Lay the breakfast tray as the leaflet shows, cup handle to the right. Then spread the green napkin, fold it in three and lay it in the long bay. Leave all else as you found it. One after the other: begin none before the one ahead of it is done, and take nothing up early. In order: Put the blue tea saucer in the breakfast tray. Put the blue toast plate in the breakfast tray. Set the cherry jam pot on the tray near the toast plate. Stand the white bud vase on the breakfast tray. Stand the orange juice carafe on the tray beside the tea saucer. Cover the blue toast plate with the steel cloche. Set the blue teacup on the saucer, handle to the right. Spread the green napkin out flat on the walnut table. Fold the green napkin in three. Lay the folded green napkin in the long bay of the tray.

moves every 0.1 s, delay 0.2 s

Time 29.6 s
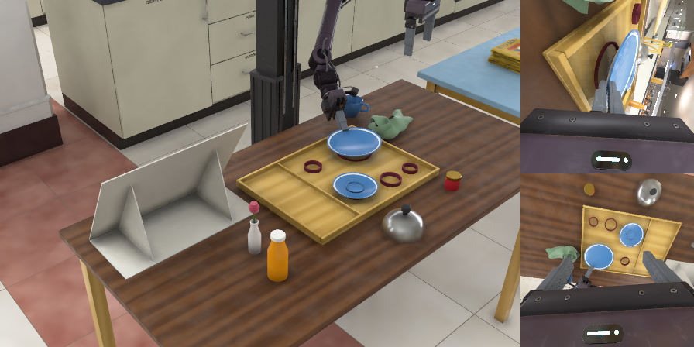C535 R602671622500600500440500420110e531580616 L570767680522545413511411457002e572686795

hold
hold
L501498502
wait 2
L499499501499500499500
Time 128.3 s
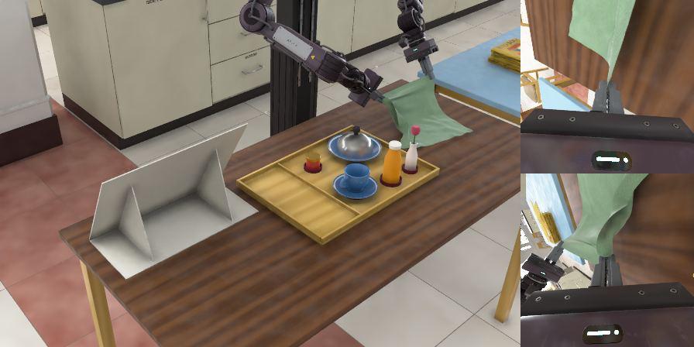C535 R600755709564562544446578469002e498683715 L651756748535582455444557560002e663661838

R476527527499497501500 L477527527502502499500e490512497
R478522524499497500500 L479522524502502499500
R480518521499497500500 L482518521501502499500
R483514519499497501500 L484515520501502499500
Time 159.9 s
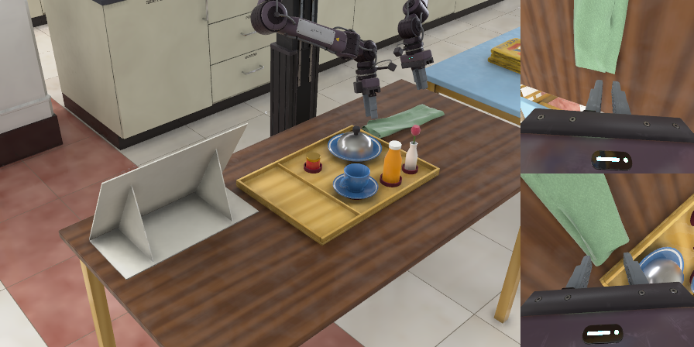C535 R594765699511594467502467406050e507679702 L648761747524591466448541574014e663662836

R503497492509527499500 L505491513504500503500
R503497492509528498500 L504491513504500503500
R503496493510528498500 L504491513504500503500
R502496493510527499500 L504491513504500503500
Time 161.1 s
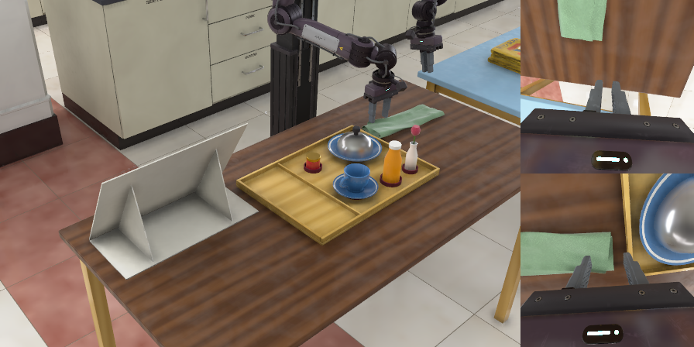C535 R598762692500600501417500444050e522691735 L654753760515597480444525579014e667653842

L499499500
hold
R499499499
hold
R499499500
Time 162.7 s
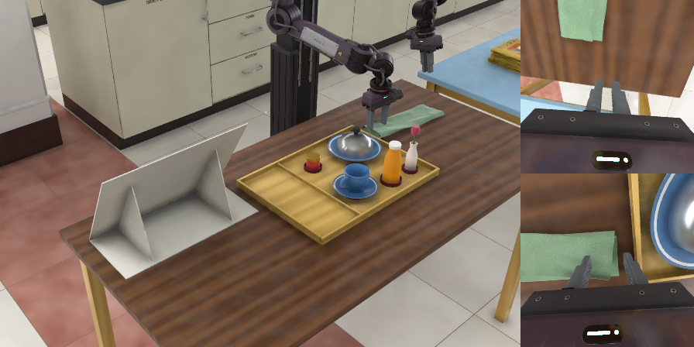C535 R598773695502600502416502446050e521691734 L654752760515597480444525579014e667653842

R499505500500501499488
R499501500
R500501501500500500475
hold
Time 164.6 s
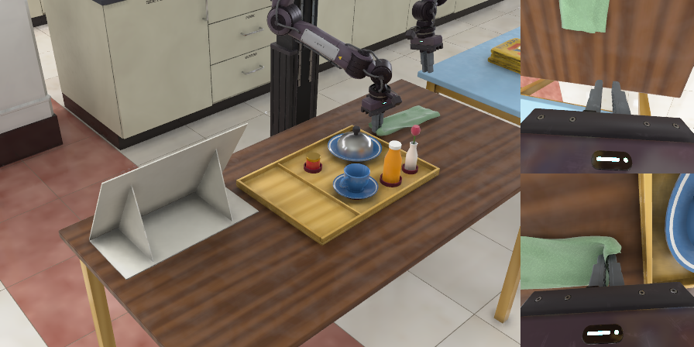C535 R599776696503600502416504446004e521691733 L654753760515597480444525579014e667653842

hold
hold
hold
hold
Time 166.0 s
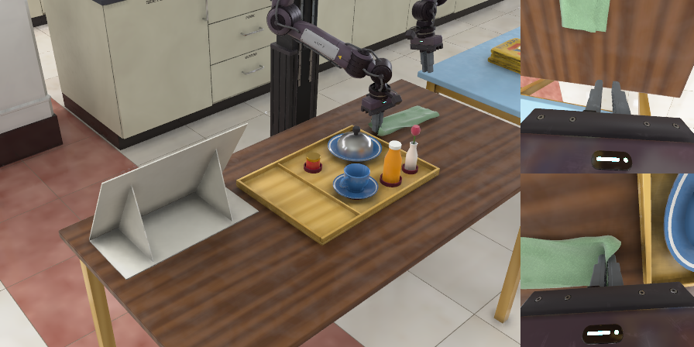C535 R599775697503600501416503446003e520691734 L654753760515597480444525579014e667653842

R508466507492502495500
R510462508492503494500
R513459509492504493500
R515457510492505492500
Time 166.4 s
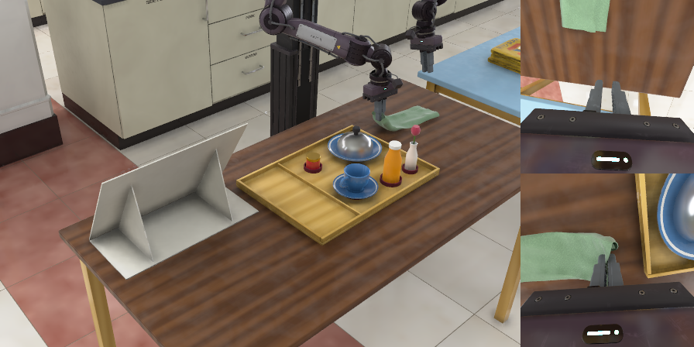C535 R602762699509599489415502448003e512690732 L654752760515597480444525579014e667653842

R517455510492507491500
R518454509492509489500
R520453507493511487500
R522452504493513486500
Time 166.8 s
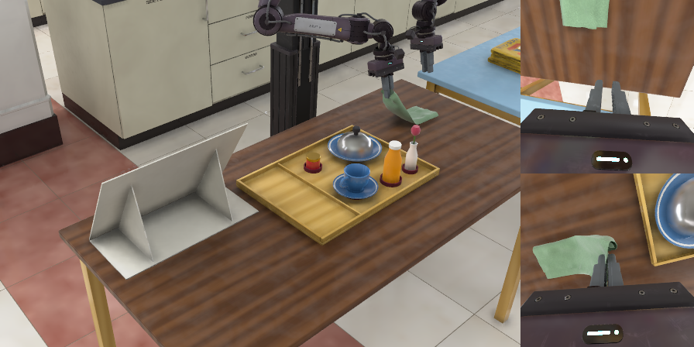C535 R610743703520595475411507456003e508687719 L654753760515597480444525579014e667653842

R523451502494514485500
R522452498495515484500
R516454489496513483500
R509455479496511483500
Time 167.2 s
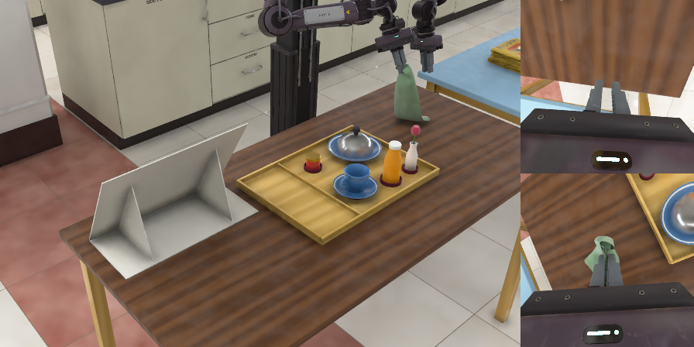C535 R620721704533585460407524473003e518678697 L654753760515597480444525579014e667653842

R504456472497510483500
R501456466498510482500
R500456463498509482500
R500456463497509482500
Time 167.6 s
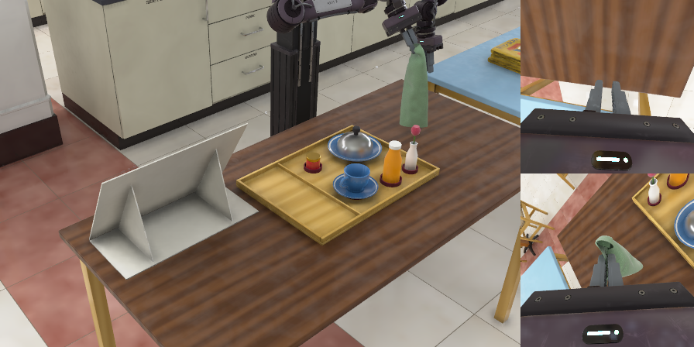C535 R624702694546573448412546487003e517667684 L654753760515597480444525579014e667653842

R500456464497509482500
R500456464497509482500e488477485
R500456464497509482500e489477486
R499457463497509483500
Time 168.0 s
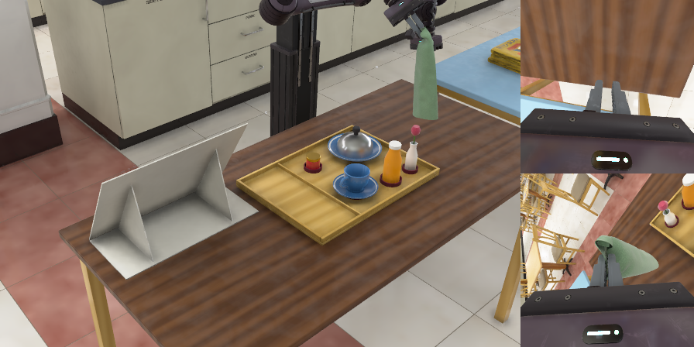C535 R624683677555556439426568496003e511657677 L654753760515597480444525579014e667653842

R498460463498508483500
R497464462498508484500
R497474460499506487500e484510510
R496482456501504490500e481520518
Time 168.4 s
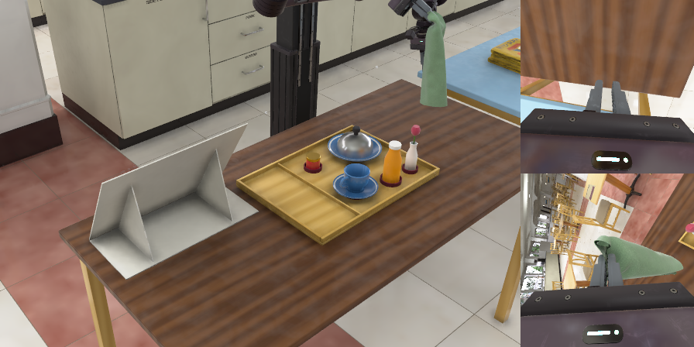C535 R623665661559539429446584501003e507653675 L654752760515597480444525579014e667653842

R494491454502502492500e483522520
R493496453502502493500e489517516
R493497453503502494500e495510510
R494496453503501494500
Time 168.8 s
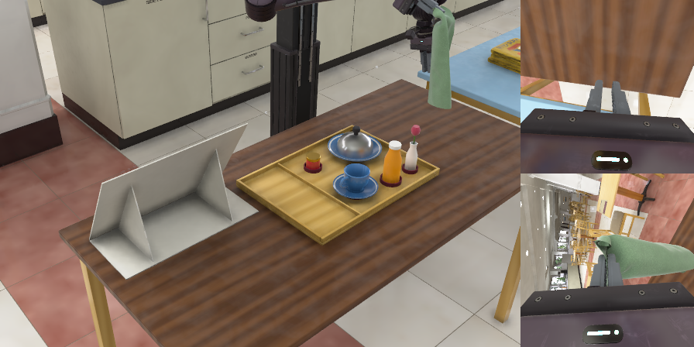C535 R621658641560531426459591505003e500661683 L654752760515597480444525579014e667653842

R494495453503501493500
R494495453502502493500
R494495454502502494500e508499495
R494495454502502494500e510497493 Le503499498
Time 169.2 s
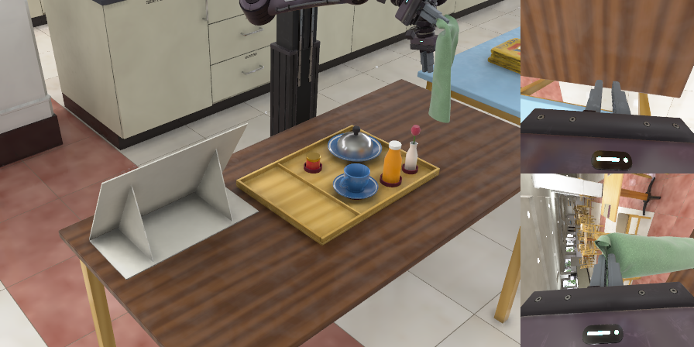C535 R618656620561528426468594510003e500663684 L654752760515597480444525579014e667653842

R494494454503501493500e512497494
R495495454503501493500e515497494
R494496456502502494500e517496493
R494495460502502494500e517496492
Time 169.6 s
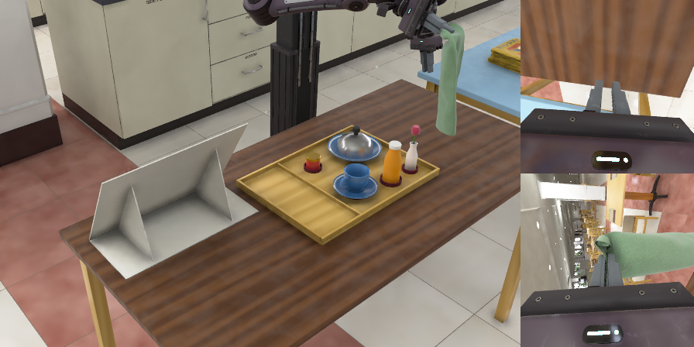C535 R616655599562525425478596514003e505661682 L654752760515597480444525579014e668652842

R496495470502501495500
R497497481
R498498492500501499500
hold
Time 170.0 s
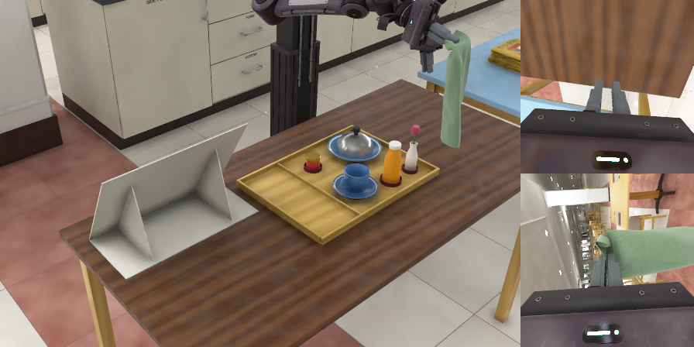C535 R614654583562523425485597517003e510660679 L654752760515597480444525579014e668652842

hold
hold
hold
hold
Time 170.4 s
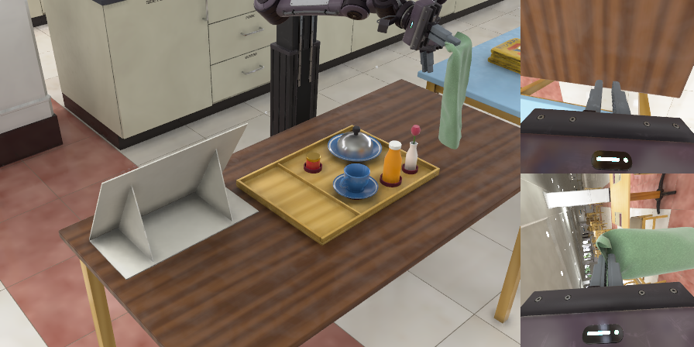C535 R613653581562522425486597517003e511660679 L654752760515597480444525579014e668652842

R500498502
hold
hold
hold
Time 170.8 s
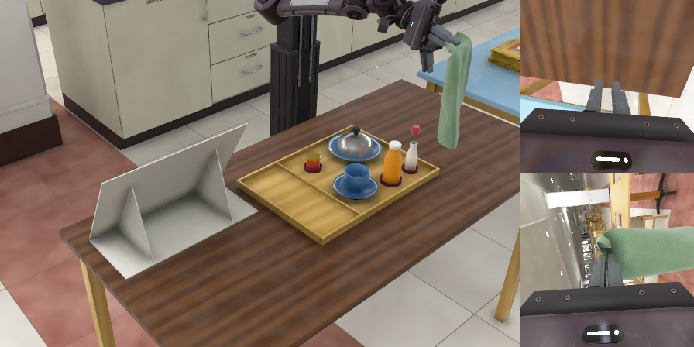C535 R614653582562522425486597517003e511660679 L654752760515597480444525579014e668652842

hold
hold
hold
hold
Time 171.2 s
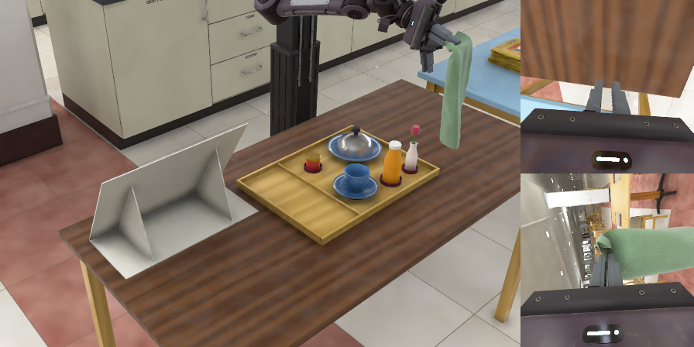C535 R614653582562522425486597517003e511660679 L654752760515597480444525579014e668652842

hold
hold
hold
hold
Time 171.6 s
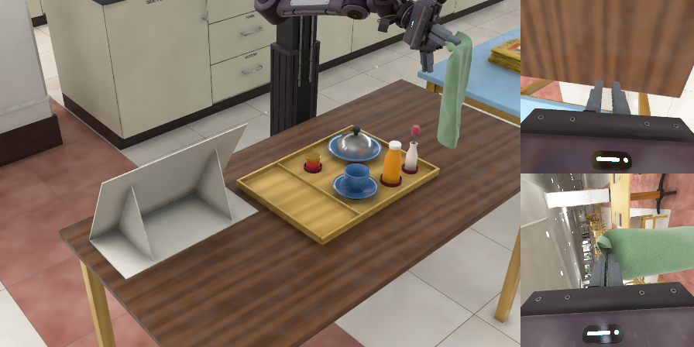C535 R614653582562522425486597517003e511660679 L654752760515597480444525579014e668652842

hold
hold
hold
hold
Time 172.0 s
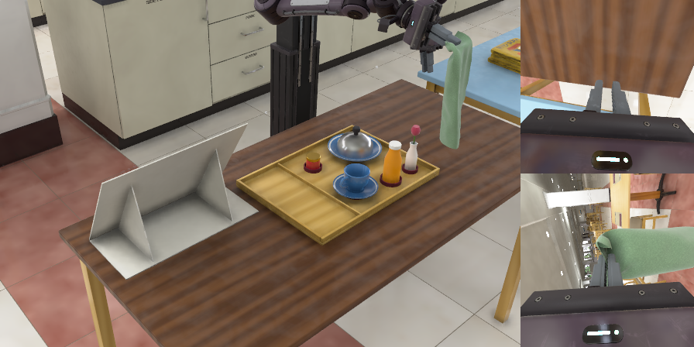C535 R614653582562522425486597517003e511660679 L654752760515597480444525579014e668652842

hold
hold
hold
B499497500
B495489500
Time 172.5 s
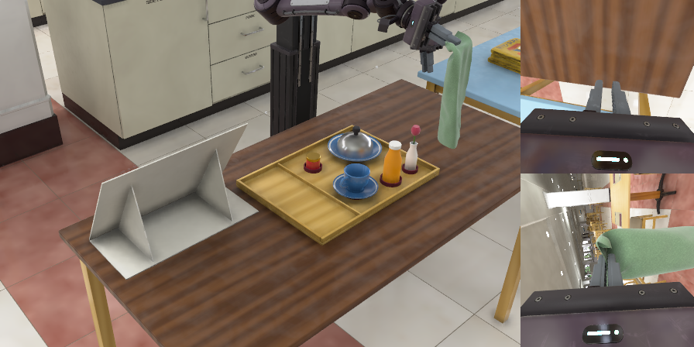C535 R614653582562522425486597517003e511660679 L654752760515597480444525579014e668652842

B489477499
L495498500500500500500 B484466499
B480456498
B477449498
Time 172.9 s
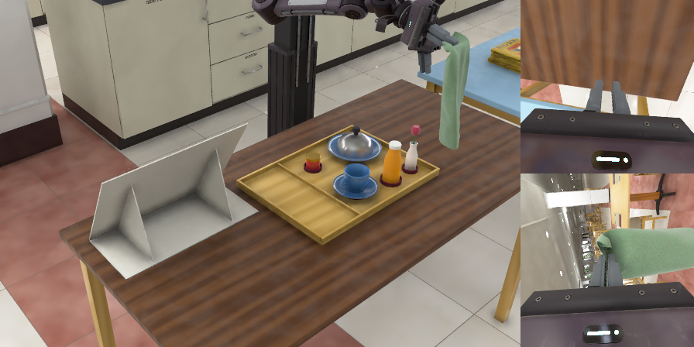C535 R608653580561523424485597517003e500660676 L648753759514597480444525579014e658652839

B474445498
B474444499
B475445499
B477449498
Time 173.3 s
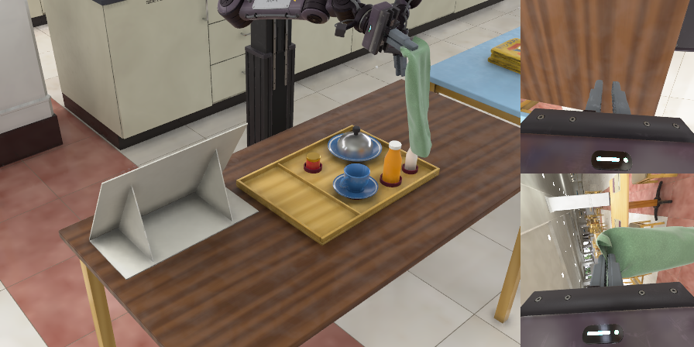C535 R580653573561522424486597517003e475660670 L622752751514597480445525580014e633652832

B479456498
B483464499
B488475499
B494487499
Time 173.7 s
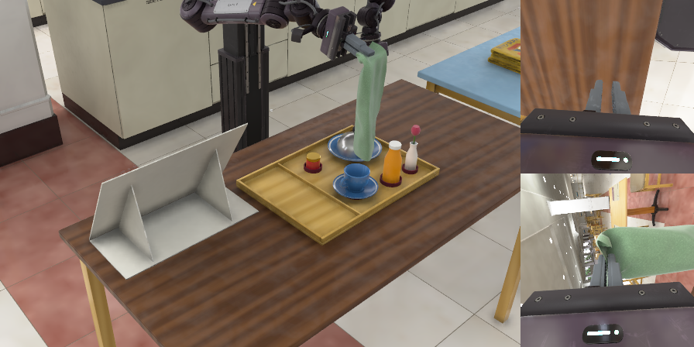C535 R556653567561522424486597517003e454660665 L599752745514597480445525580014e612652826

hold
hold
hold
hold
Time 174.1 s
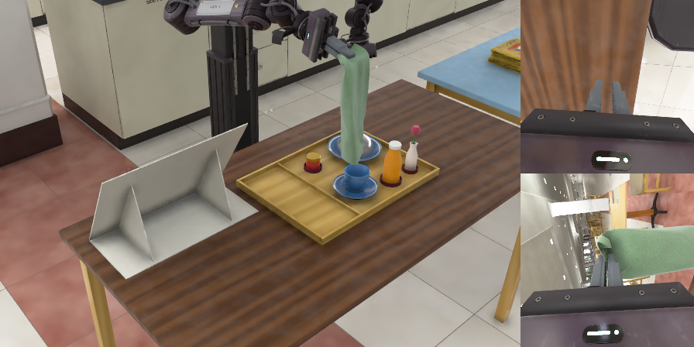C535 R551653566561522424486597517003e450660664 L594752743514597480445525580014e609652825

hold
hold
L499499501
hold
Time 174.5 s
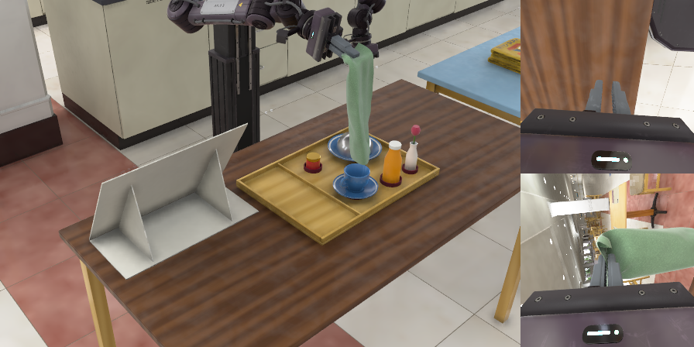C535 R552653566561522424486597517003e450660664 L594752744514597480445525580014e609652825

hold
hold
hold
hold
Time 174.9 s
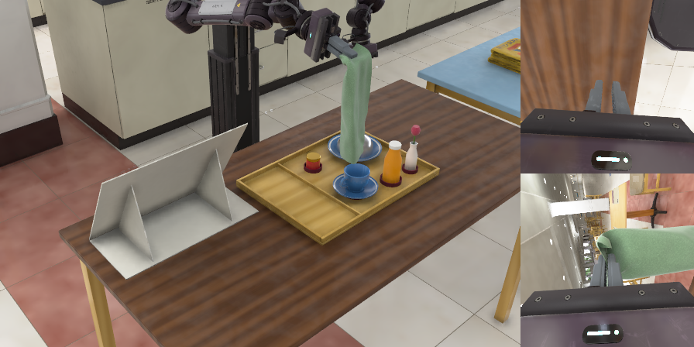C535 R552653566561522424486597517003e450660664 L594752744514597480445525580014e609652825

hold
hold
hold
hold
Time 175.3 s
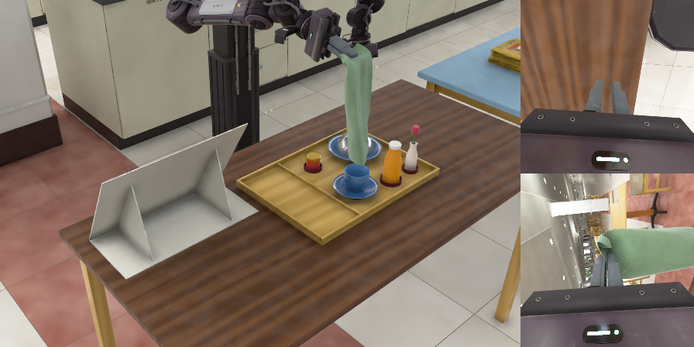C535 R551653566561522424486597517003e450660664 L594752744514597480445525580014e609652825

hold
hold
hold
hold
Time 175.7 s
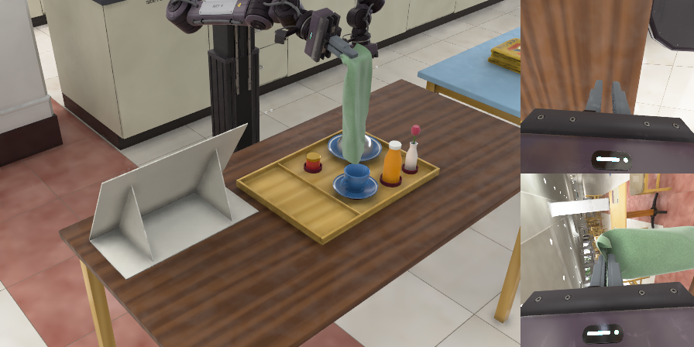C535 R552653566561522424486597517003e450660664 L594752744514597480445525580014e609652825

hold
hold
hold
R499500501
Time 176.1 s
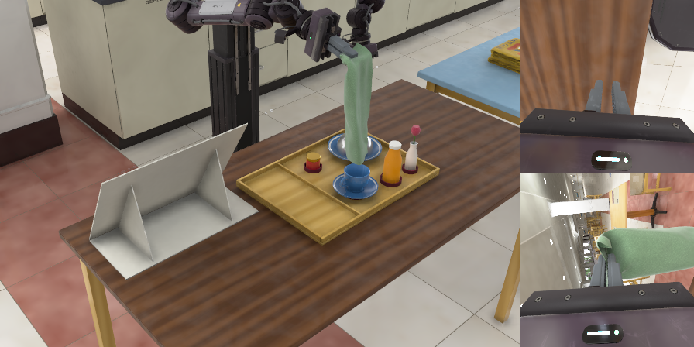C535 R551653566561522424486597517003e450660664 L594752744514597480445525580014e609652825

R498505502501500501500
R498513502503500502500
R498523503505500504500
R498533504506500505500
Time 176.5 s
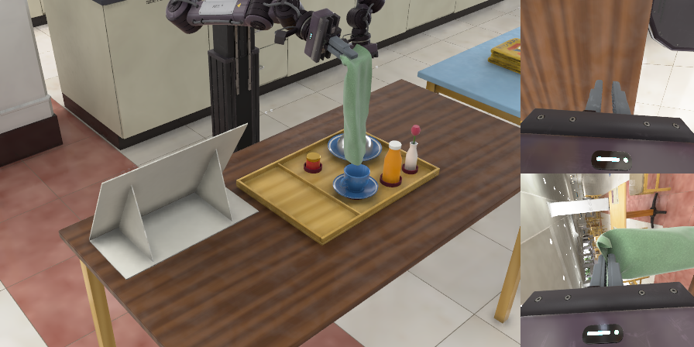C535 R551655566560524424485597518003e450660664 L594752744514597480445525580014e609652825

R497538504507500506500
R497540504508500507500e505501500
R497540504508500507500e507500499
R497540504508500506500e509502500
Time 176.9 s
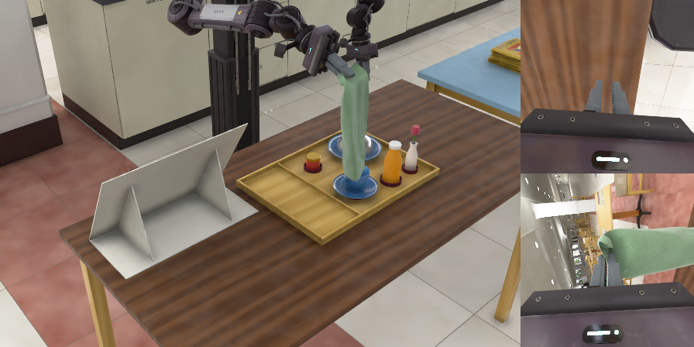C535 R551670567558536427477593528003e451662665 L594752744514597480445525580014e609652825

R498541505508500506500e510502500
R497540505508500507500
R496539505508500507500
R496539506508499507500
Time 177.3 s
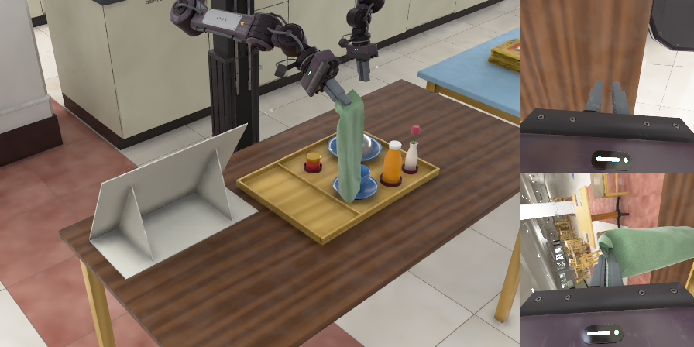C535 R550688568554550432469587539003e454663666 L594752744514597480445525580014e609652825

R493536509507500506500
R490532513506500504500
R484529518504500503500
R480526522503500503500e482506508
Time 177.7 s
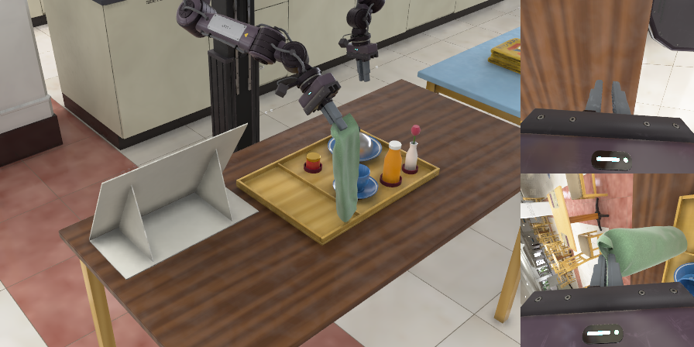C535 R548705571549562439461578548003e456665667 L594752744514597480445525580014e609652825

R478526525503500502500
R478528525503500502500
R479531525503500503500
R479532524503500503500
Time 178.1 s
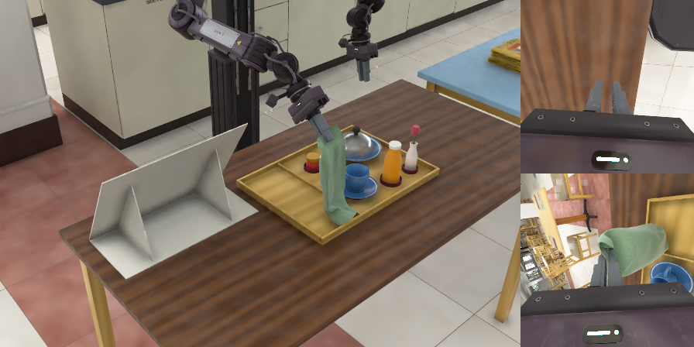C535 R540718581547567442458574552002e446668672 L594752744514597480445525580014e609652825

R479534524503500502500
R479535525503500502500e485504511
R479535525502500502500e486503510
R478535524502500502500e488503511
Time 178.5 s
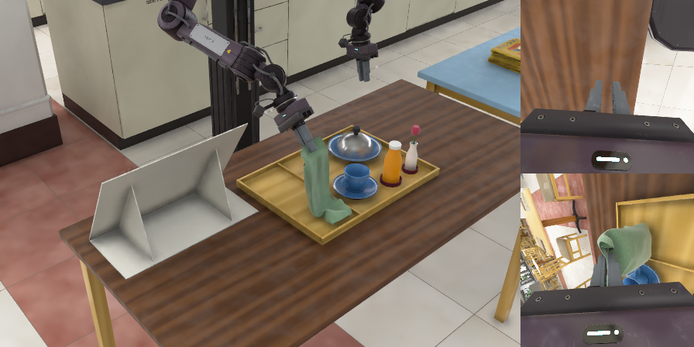C535 R531733592544571446455570555002e439671678 L594752744514597480445525580014e609652825

R479534525502500502500e490504511
R480533524502500502500
R480532524
R480531524501500501500
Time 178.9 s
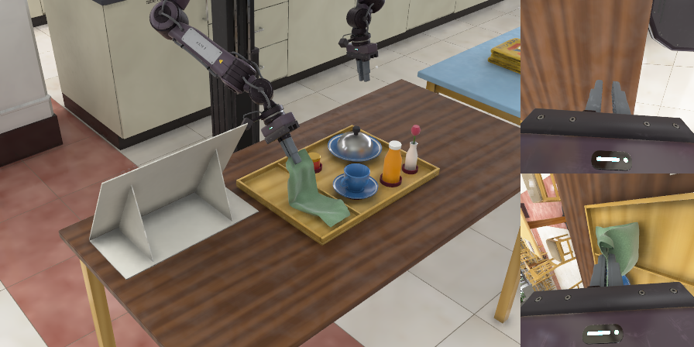C535 R522748603542574448453567558002e433672683 L594752744514597480445525580014e609652825

R480528523501500501500
R481525521501500501500
R483521520
R485517518e494500506
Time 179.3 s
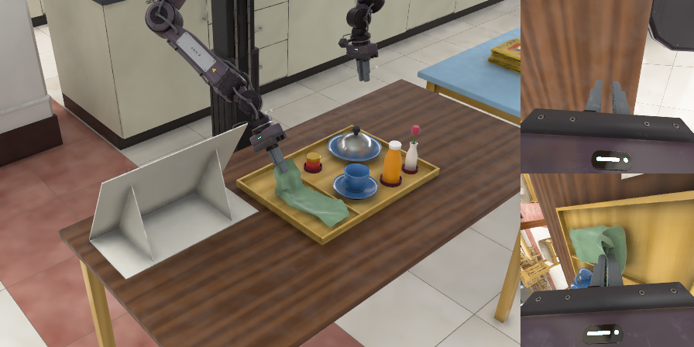C535 R514762613541576449452565559002e430674689 L594752744514597480445525580014e609652825

R487514516
R488512513501501501500
R491508511
R494505507500500500500
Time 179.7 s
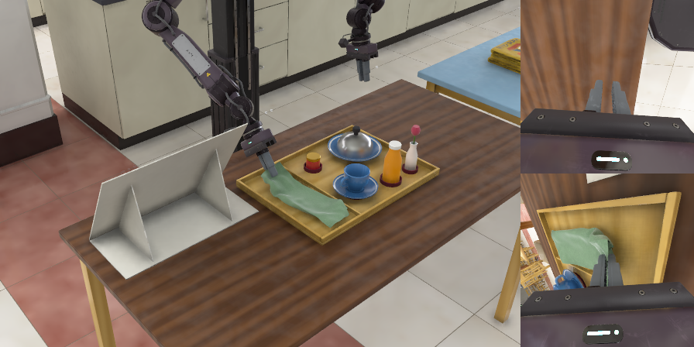C535 R508769620541576450452565559002e427674692 L594752744514597480445525580014e609652825

R497502504
hold
hold
hold
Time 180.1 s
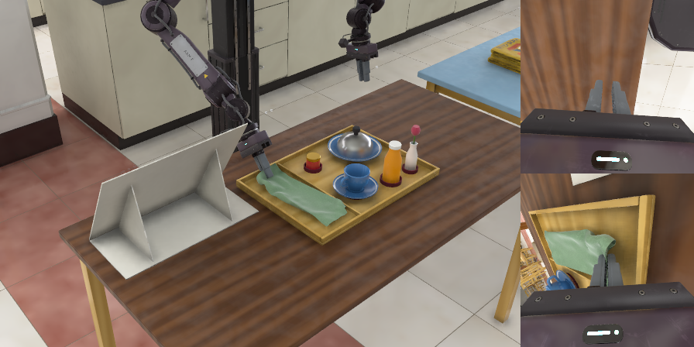C535 R506771623541576450452564559002e426674693 L594752744514597480445525580014e609652825

hold
hold
R500499500500500500522
hold
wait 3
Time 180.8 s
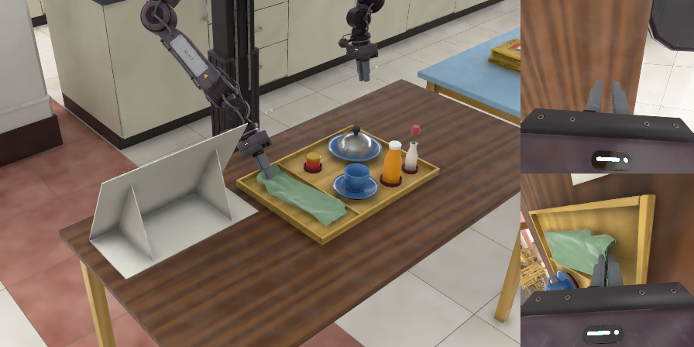C535 R506771622541576450452564559002e426674693 L594752744514597480445525580014e609652825

hold
hold
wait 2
R499499501
R498499502
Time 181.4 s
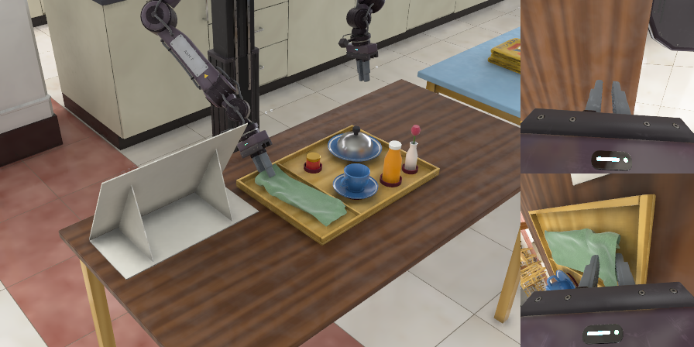C535 R506771623541577450452564559024e426674693 L594752744514597480445525580014e609652825

R497498504
R494496507
R491493510
R490488511
R491482510
